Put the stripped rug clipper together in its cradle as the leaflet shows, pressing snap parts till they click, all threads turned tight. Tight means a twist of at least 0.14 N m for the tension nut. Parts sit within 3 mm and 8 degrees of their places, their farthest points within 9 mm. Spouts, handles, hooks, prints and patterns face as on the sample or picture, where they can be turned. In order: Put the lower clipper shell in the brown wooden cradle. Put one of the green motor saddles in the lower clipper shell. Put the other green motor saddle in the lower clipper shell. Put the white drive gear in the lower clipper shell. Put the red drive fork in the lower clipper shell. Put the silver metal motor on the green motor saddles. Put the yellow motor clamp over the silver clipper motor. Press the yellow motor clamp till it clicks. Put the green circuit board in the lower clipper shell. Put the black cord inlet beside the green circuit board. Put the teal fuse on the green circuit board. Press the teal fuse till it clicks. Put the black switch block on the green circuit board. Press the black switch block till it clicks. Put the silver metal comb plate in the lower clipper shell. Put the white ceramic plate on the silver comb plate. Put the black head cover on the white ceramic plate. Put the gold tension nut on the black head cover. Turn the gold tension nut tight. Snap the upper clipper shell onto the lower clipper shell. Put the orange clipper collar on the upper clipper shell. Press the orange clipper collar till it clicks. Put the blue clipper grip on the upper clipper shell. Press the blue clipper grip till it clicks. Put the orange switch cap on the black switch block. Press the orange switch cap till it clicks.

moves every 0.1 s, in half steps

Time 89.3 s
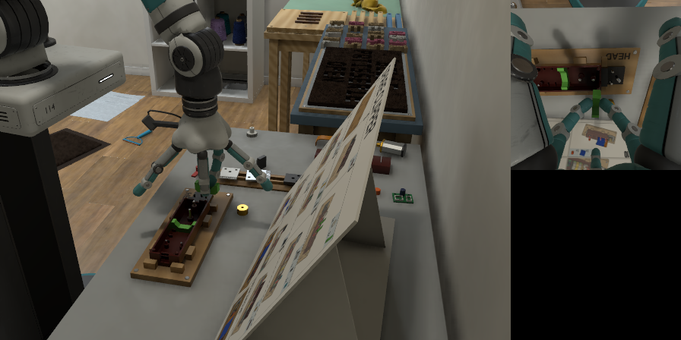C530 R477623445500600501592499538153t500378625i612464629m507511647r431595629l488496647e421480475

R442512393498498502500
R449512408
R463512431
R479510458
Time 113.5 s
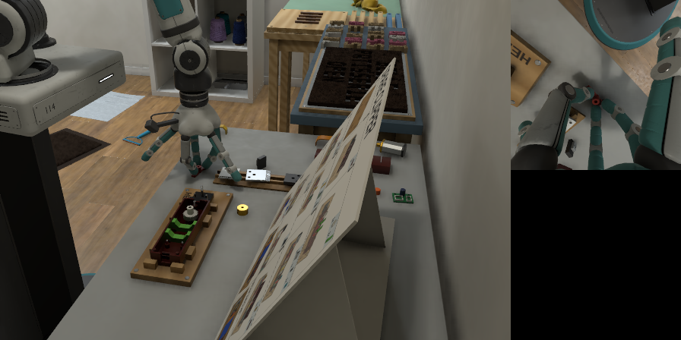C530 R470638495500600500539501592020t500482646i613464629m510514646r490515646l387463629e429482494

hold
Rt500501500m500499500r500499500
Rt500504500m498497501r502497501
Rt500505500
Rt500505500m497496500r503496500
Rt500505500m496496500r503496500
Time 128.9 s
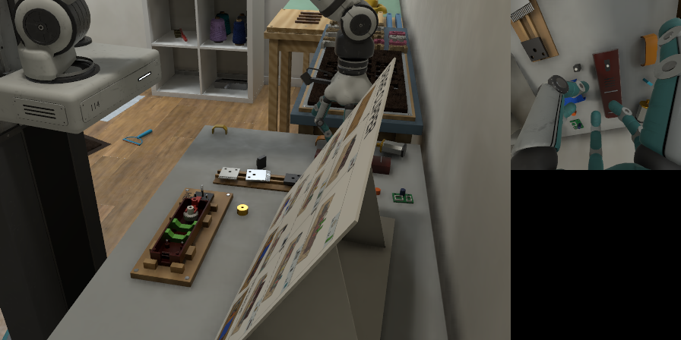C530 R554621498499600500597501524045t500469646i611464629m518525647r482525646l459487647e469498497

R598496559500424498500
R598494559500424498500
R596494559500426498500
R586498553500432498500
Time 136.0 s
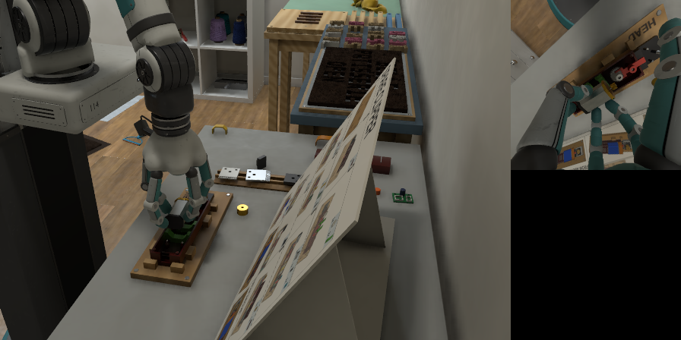C530 R469623430500600500598500478031t500478647i611464629m514519648r487520648l459487647e428477472

hold
R498498500
hold
R498500500500502500500
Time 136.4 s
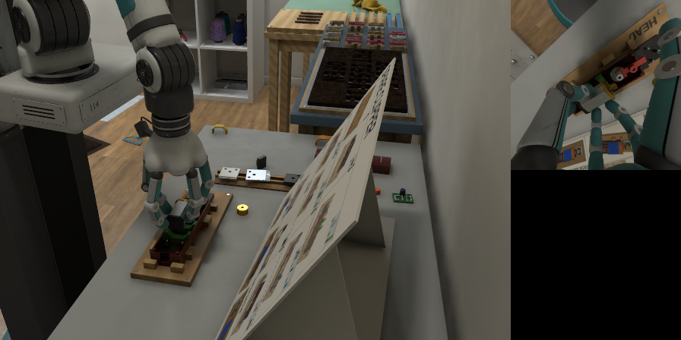C530 R469623430500600500598500478031t500478647i611464629m514519648r487520648l459487647e428477472

R498504502500504500500
R498506502
R498506500
R498506500
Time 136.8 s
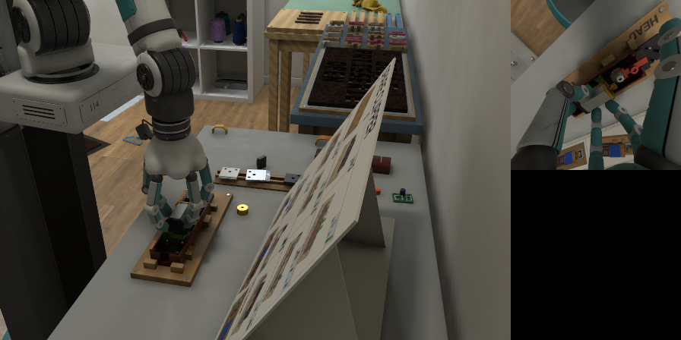C530 R469625430500600500597500477031t500478647i611464629m514519648r487520648l459487647e429477471

R500506500
R500508500
R498510500
R498510500
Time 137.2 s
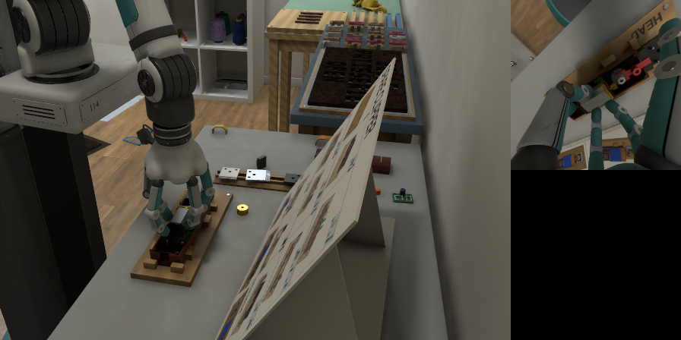C530 R469627430500600500597500477031t500478647i611464629m514519648r487520648l459487647e430478469

R498510502
R498506502
R498502500
R498500500
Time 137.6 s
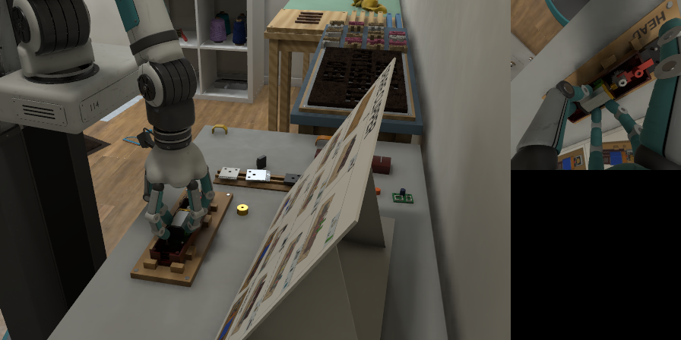C530 R469629430500600500597500477031t500478647i611464629m514519648r487520648l459487647e432479468

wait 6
R500500502
hold
R498498500
hold
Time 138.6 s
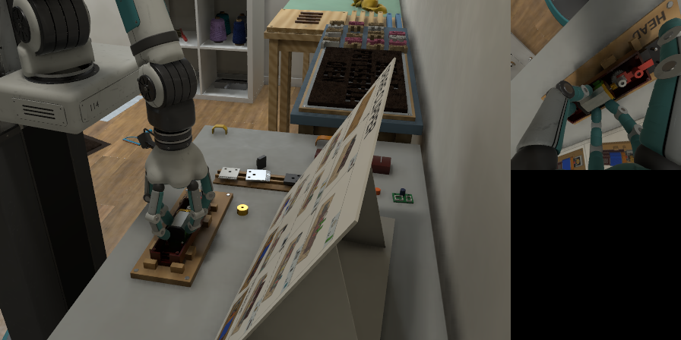C530 R469629430500600500597500477031t500478647i611464629m514519648r487520648l459487647e432479468

Rt500496499m502503500r498503500
hold
Rt500496499
Rt500495500m502503500r498502500
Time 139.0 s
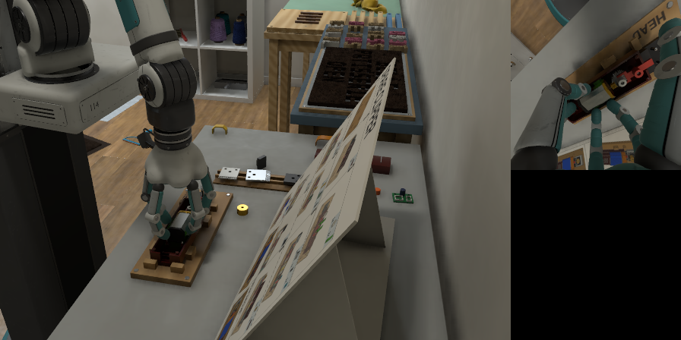C530 R469629430500600500597500477038t500473646i611464629m516522648r485522648l459487647e432479468

Rt500494500r498502499
Rt500496500m502503499r497502499
Rt500499500
Rm502503500r497503500
Rm501502500
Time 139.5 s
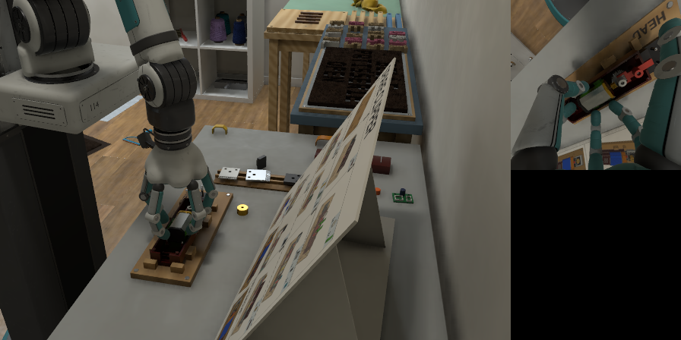C530 R469629430500600500597500477046t500469646i611464629m519525647r482525647l459487647e432479468

hold
hold
R498486500
R498472500
R498468502
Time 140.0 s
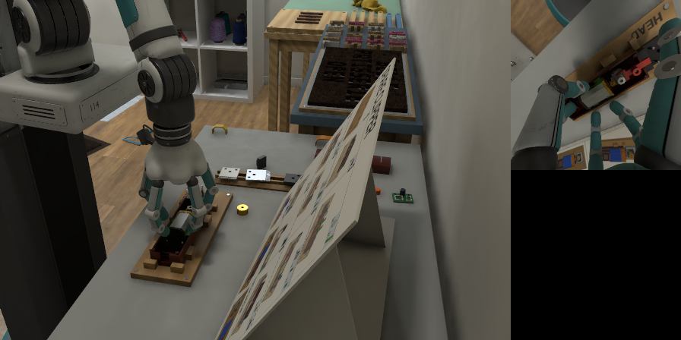C530 R469626430500600500597500477048t500469646i611464629m519526647r481526647l459487647e430478470

R498472502
R498484500
R498494500
hold
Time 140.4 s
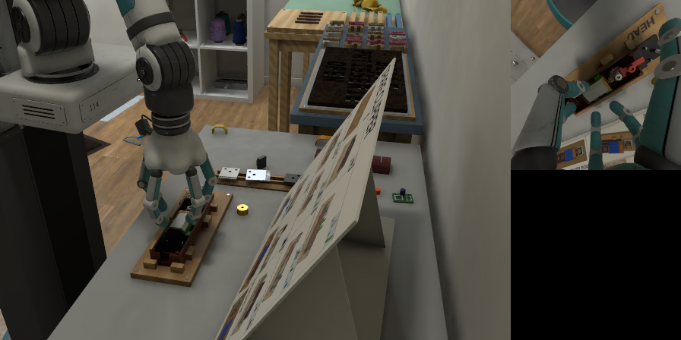C530 R469622430500600500597500477048t500469646i611464629m519526647r481526647l459487647e428477472

hold
Rt500476501i493502506m502502500r492512501l508503500
Rt500466503i484505512r487518503
Rt500466501i481506513r487518503
Rt500475498i481506511r487518501l503501500
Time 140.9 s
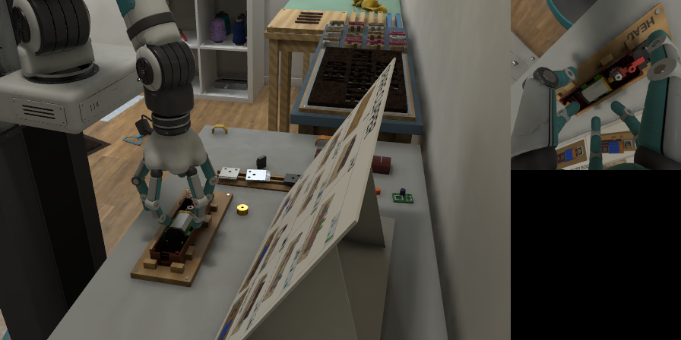C530 R469622430500600500597500477082t500438649i599468639m520528647r470541650l466489647e428477472

Ri486505506r487518499
Ri490503504r487518498
Ri492503502r487518496
Ri492503502r487518494
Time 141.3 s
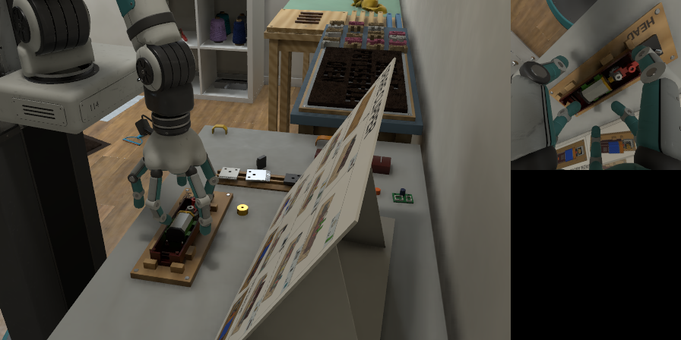C530 R469622430500600500597500477109t500425647i584473646m521528647r455562648l467489647e428477472

Ri493502501r487517493
Ri493502500r490513494
Ri494502500r493510495
Ri495502500r495507496
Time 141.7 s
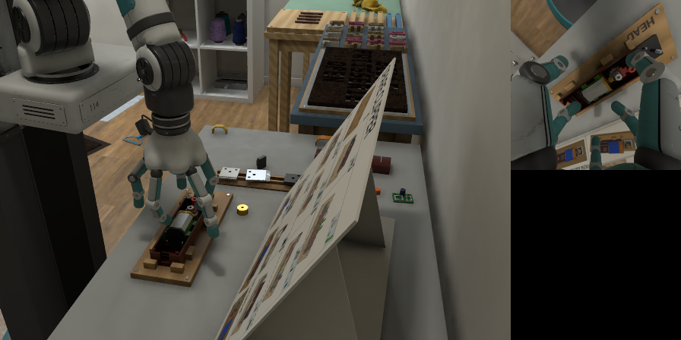C530 R469622430500600500597500477123t500425647i575476647m521528647r442580641l467489647e428477472

R500498504
R502498522500488500500
R507498547500472500500
R512496577500454500500
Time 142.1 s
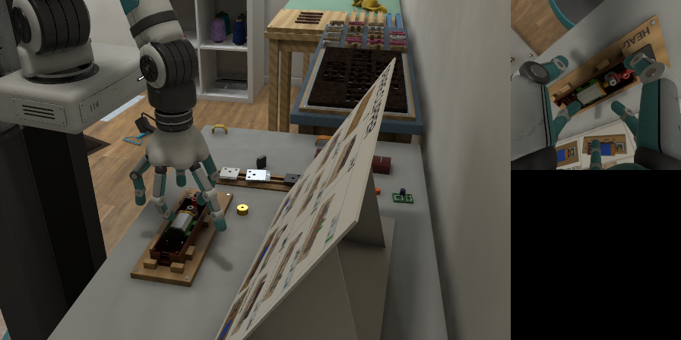C530 R470622435500600500599500486127t500425647i572477647m521528647r439584639l467489647e428476475

R518494602500440500500
R519494618500432500500
R519494624502428500500
R521494626502426500500
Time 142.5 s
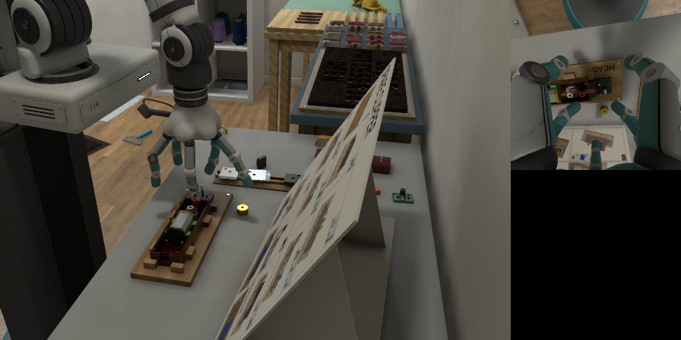C530 R474621459500600499594501534127t500425647i572477647m521528647r439584639l467489647e426473485

R521494626502424500500
R521496626502424500500
R519496626502426500500
R515498627504426498500
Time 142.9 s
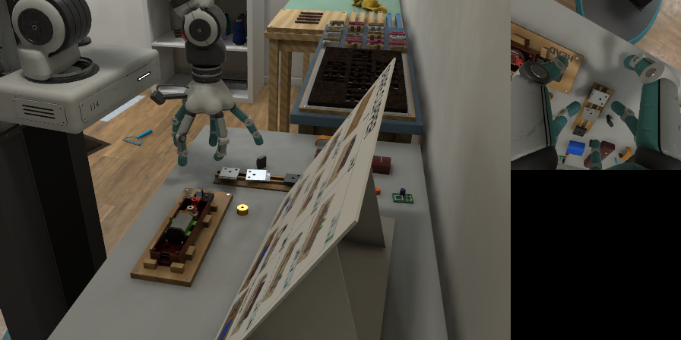C530 R479621486499600498561502579127t500425647i572477647m521528647r439584639l467489647e425472494

R509498627504426500500
R503502627502426500500
R498504628502426500500
R496506628504426500500
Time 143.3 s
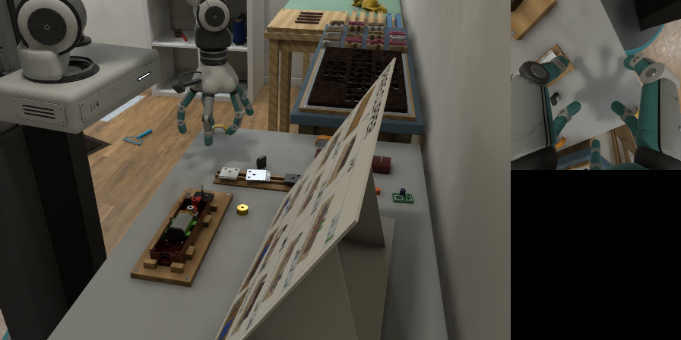C530 R480621514500600498510502599127t500425647i572477647m521528647r439584639l467489647e427473503

R495506626504428500500
R493508618504432500500
R494512604502440500500
R497524566502462500500
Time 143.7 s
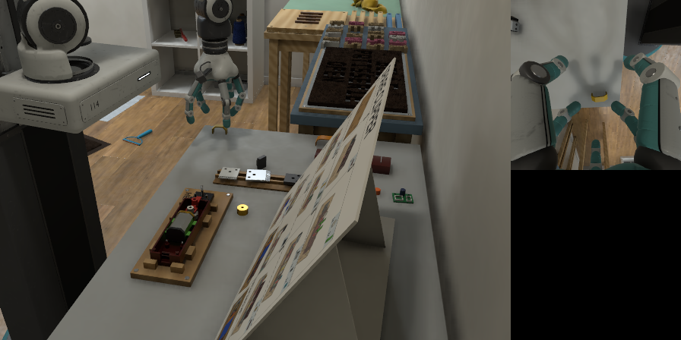C530 R479623539500600499461501592127t500425647i572477647m521528647r439584639l467489647e431475513

R498532528504482500500
R500522506
hold
hold
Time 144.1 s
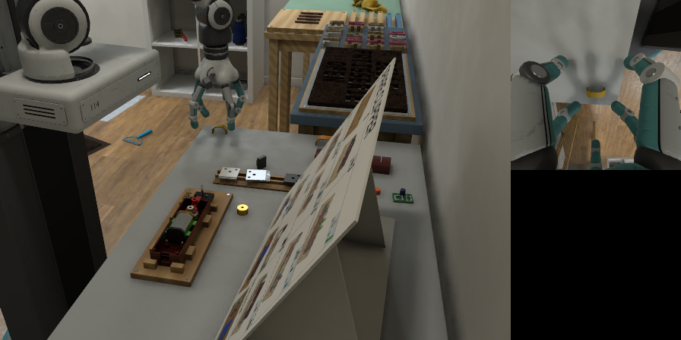C530 R479628543500600500454500589127t500425647i572477647m521528647r439584639l467489647e435477516

hold
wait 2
R500500498
hold
hold
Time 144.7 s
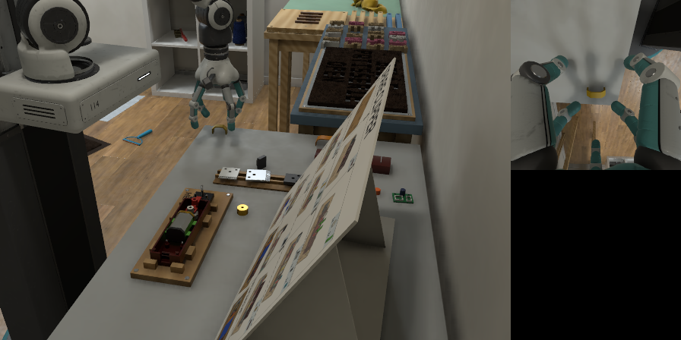C530 R479628543500600500454500589127t500425647i572477647m521528647r439584639l467489647e435477516

R498498498
hold
R498500498t500497500
R498514498
R498528498t500497500
R498534498
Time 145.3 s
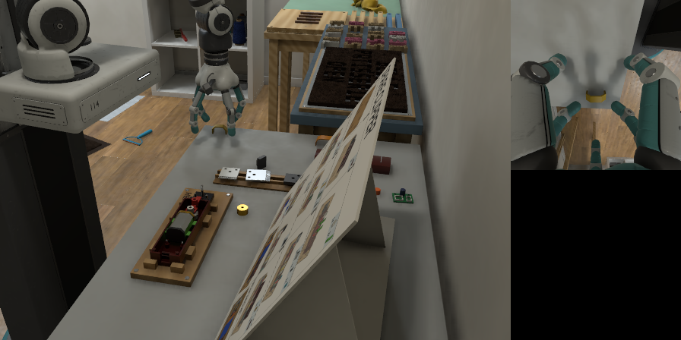C530 R479632543500600500454500589129t500422647i572477647m521528647r439584639l467489647e437479518

R498530498
R498524500
R498520500
hold
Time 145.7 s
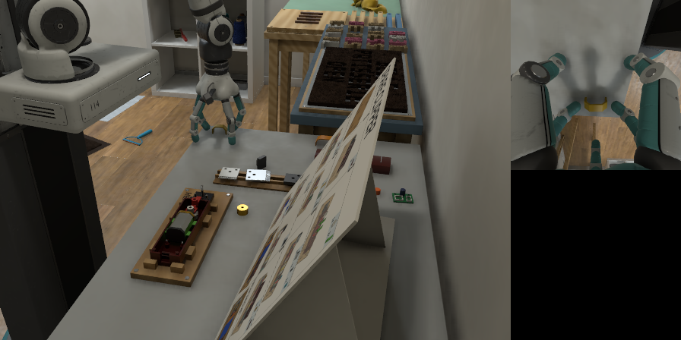C530 R478638543500600500454500589129t500421647i572477647m521528647r439584639l467489647e442482521

R498502498
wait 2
Rm498498501l503501501
hold
Rm498497500
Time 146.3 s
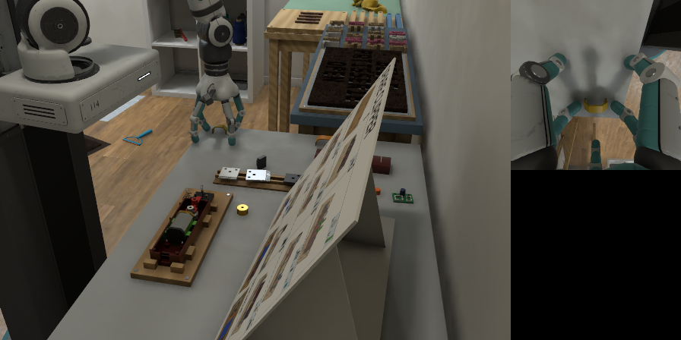C530 R478638543500600500454500589128t500421647i572477647m520527648r439584639l469490647e443482521

Rm497496499l504501500
Rm497496499l505501499
Rm497496499l505501499
hold
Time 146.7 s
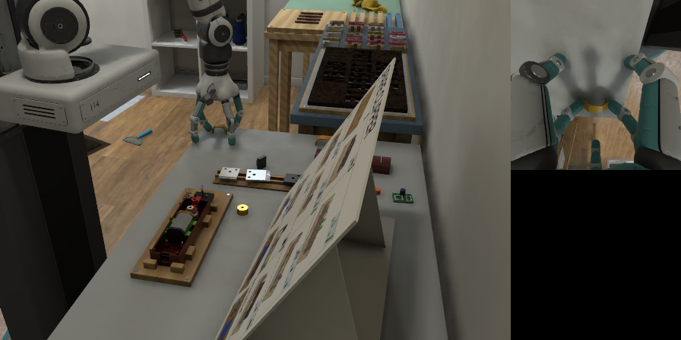C530 R478638543500600500454500589125t500421647i572477647m517523647r439584639l473491647e443482521

hold
Rm498498500l503502499
Rm498497500l504503499
hold
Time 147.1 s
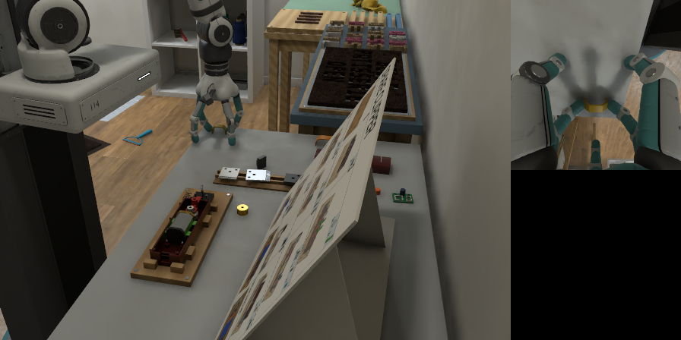C530 R478638543500600500454500589125t500421647i572477647m516522647r439584639l474491647e443482521

Rm497497499l505504498
R500496496m496497498
R503484484m495497498
R507470466
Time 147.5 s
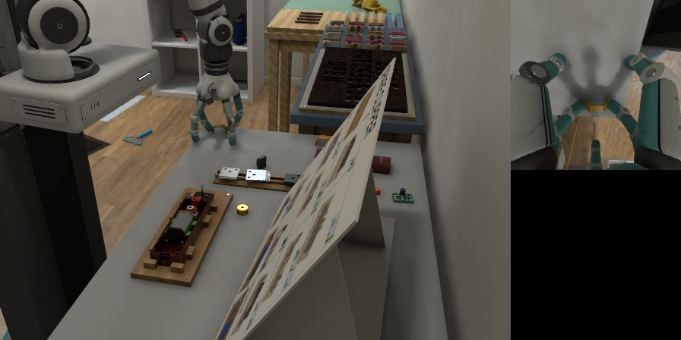C530 R479636542500600500454500589124t500421647i572477647m516522647r439584639l474492647e442481520

R515466431500502500500
R522470397
R517476379
R504478372498502500500
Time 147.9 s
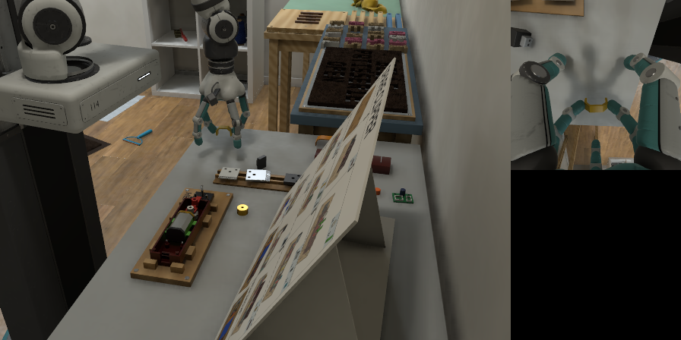C530 R483630522500600501455499589124t500421647i572477647m516522647r439584639l474492647e438477508

R494480371
R484482370498502500500
R478484370498502500500
R476484370498502500500
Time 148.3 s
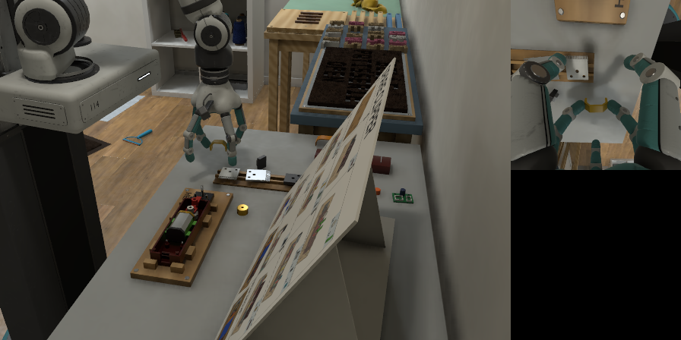C530 R481626495500600501456499590124t500421647i572477647m516522647r439584639l474492647e432474496

R473486372498502500500
R475486372498504500500
R476486370
R476484370
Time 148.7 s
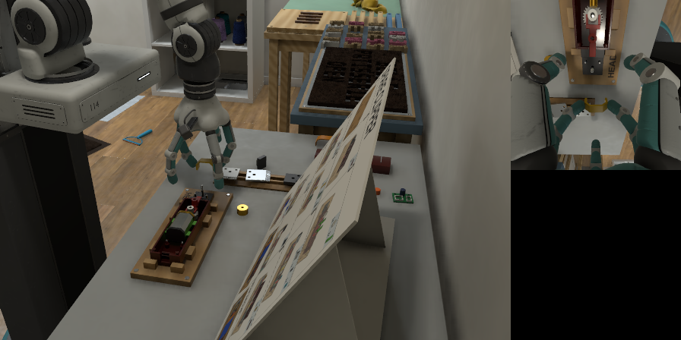C530 R476623467500600501458499591124t500421647i572477647m516522647r439584639l474492647e427473487

R475486372496502502500
R475486372496504500500
R477486374
R479488384498502502500
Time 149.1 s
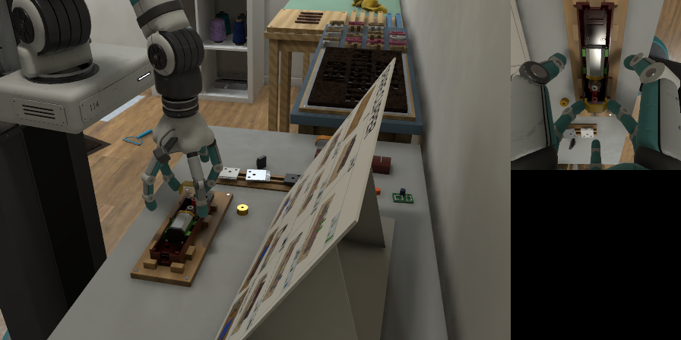C530 R471620440501600501460500591124t500421647i572477647m516522647r439584639l474492647e426474478

R484500417
R489512453
R495512482
hold
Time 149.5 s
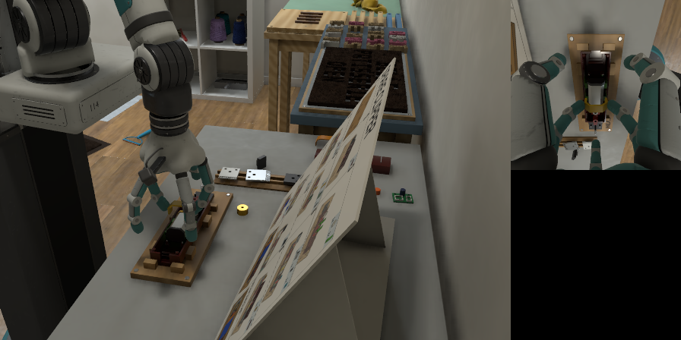C530 R468622428500600500460500592124t500421647i572477647m516522647r439584639l474492647e427477472

hold
hold
hold
hold
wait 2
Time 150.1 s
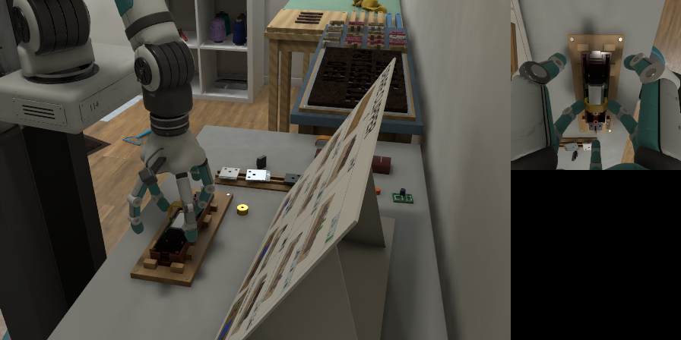C530 R468622428500600500460500592124t500421647i572477647m516522647r439584639l474492647e428477472

R498502502
R498508502500502500500
R498510500
R500512500
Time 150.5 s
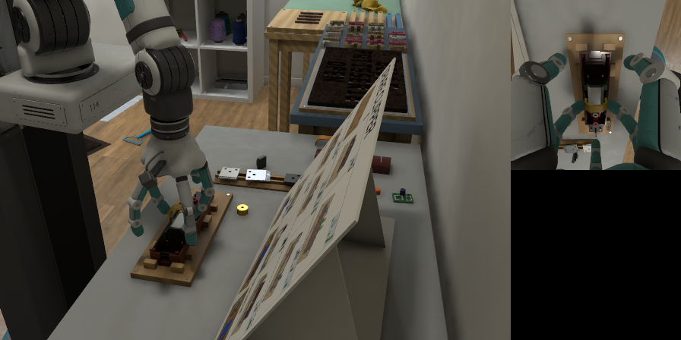C530 R468624428499600500461500592124t500421647i572477647m516522647r439584639l474492647e428477471

R500514500500500498500
R498516500
R498518500
R498518500
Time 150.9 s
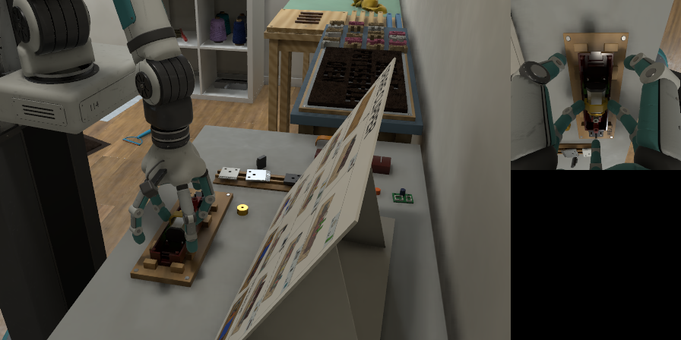C530 R468628428500600500461500592124t500421647i572477647m516522647r439584639l474492647e431479468

R500512500
R498506500
hold
hold
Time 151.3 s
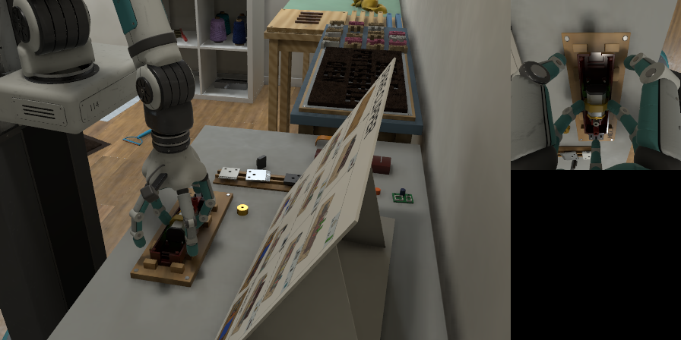C530 R468629428500600500461500592124t500421647i572477647m516522647r439584639l474492647e432480467

Rl501499499
Rm497497498
Rm502503499l497498499
Rm502503499l497500499
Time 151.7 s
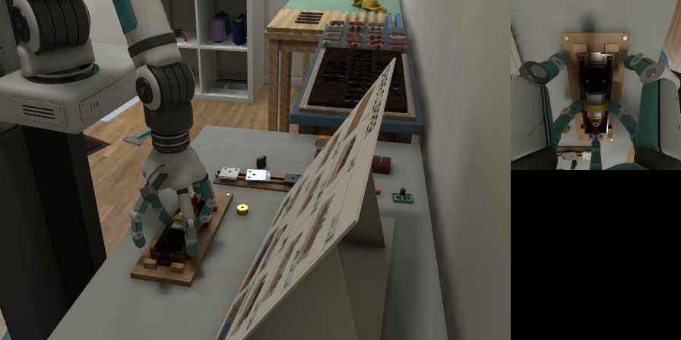C530 R468629428500600500461500592125t500421647i572477647m516523647r439584639l473490646e432480467

Rl496501499
Rm503504500l495500500
Rl495498501
Rm503504500l496498501
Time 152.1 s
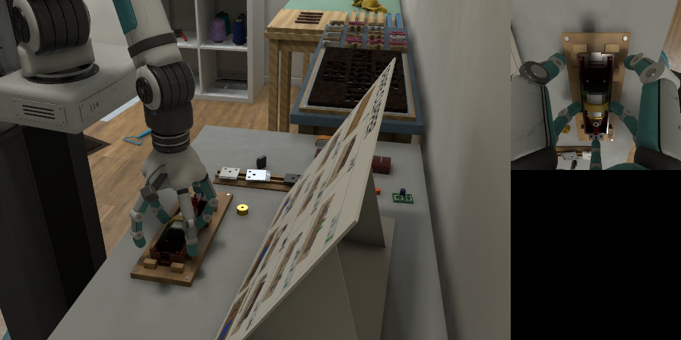C530 R468629428500600500461500592128t500421647i572477647m519527646r439584639l468490646e432480467

Rm503503500
Rl498499500
hold
hold
R498482502t500503500
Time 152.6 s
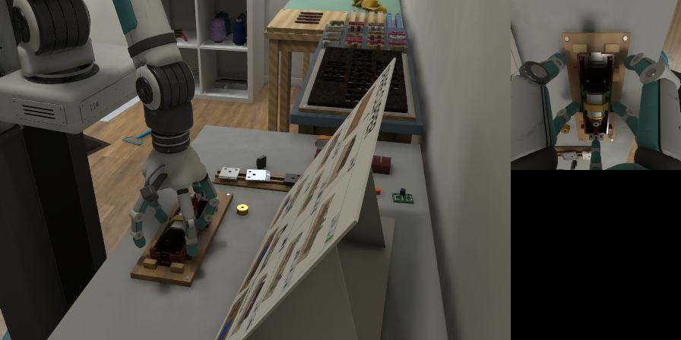C530 R468629428500600500461500592130t500421647i572477647m522529646r439584639l465489647e432480467

R498468502
R498464500
R498470500
R498482500
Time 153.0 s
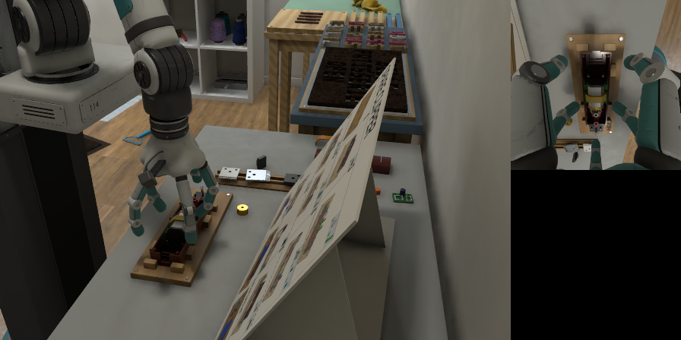C530 R468622428500600500461500592129t500424647i572477647m522529646r439584639l465489647e428477471

hold
hold
Rt500513500i490503500m494492501r504495504l510503500
Rt500535501i479507501m495493502r509487507l509503502
Rt500519505i487504503m494493501r513483509l509503501
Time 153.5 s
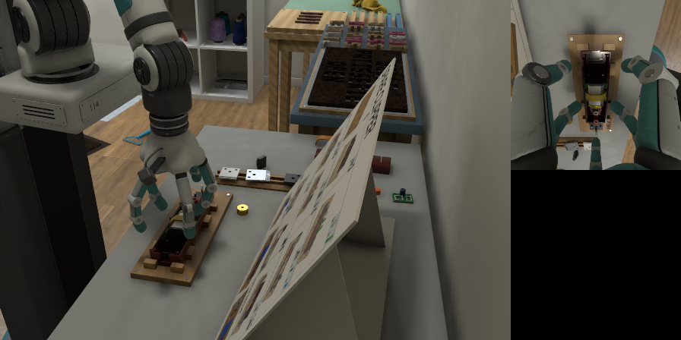C530 R468622428500600500461500592111t500439648i563480647m518525648r442580642l471491647e427477472

Rt500513506i492502504m494493501r513482508l509503501
Rt500514504i492502504m494492501r513482506l509503500
Rt500521500i492503503m495492500r513482504l509503500
Rt500526497i490503503m494491499r512484503l510503499
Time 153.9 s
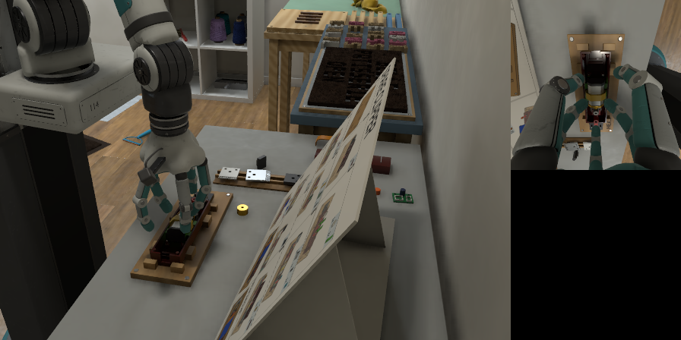C530 R468622428500600500461500592071t500461653i552483652m512517649r458558651l480494649e427477472

Rt500526495i488504502m494491498r510486503l510503498
Rt500521495i487504500r509487502
Ri484505499r509487501
Ri484505498r510486500
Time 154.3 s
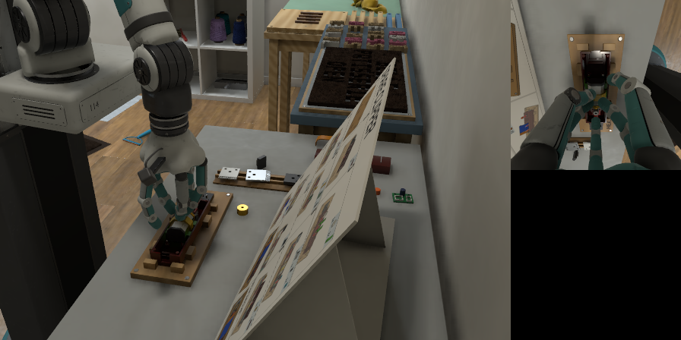C530 R468622428500600500461500592034t500488648i538488653m507509647r470541653l489497647e427477472

Ri485505498r510486499
Ri499500497r499502498
Ri486505496r513483494
Ri487504497r509488498
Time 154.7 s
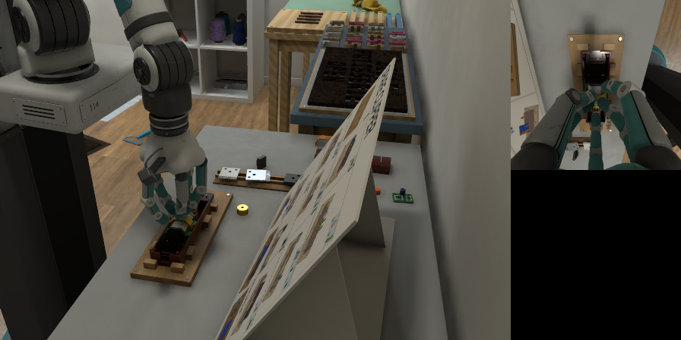C530 R468622428500600500461500592024t500488647i526491650m506508647r477531652l490498647e427477472

Ri489504499r507490500
Ri490503497r506491499
Ri493502498r508489497
Rr509488496
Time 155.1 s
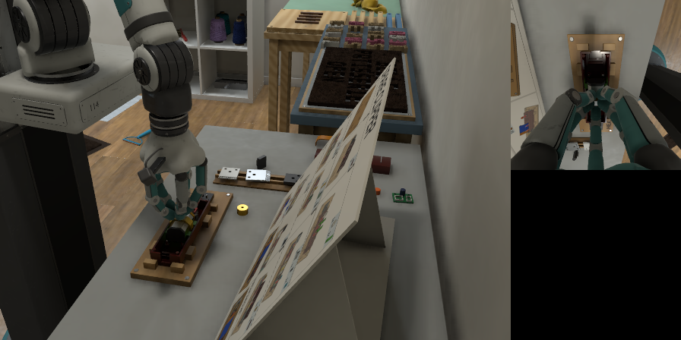C530 R468622428500600500461500592012t500489647i513496648m506508647r488516650l490498647e427477472

hold
hold
hold
R501508510
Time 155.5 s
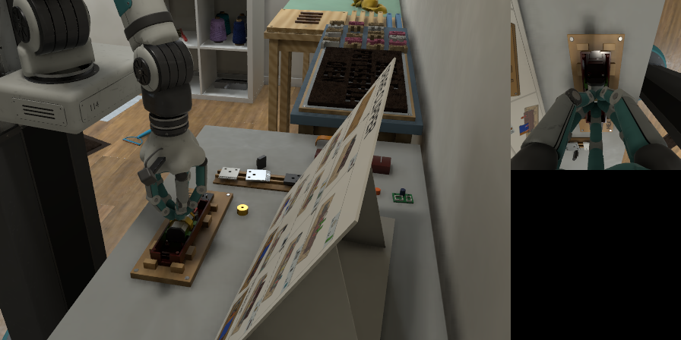C530 R468622428500600500461500592008t500488647i512496648m506508647r492511648l490497647e427477472

R503516518
R501520514
R500520506
R498518500
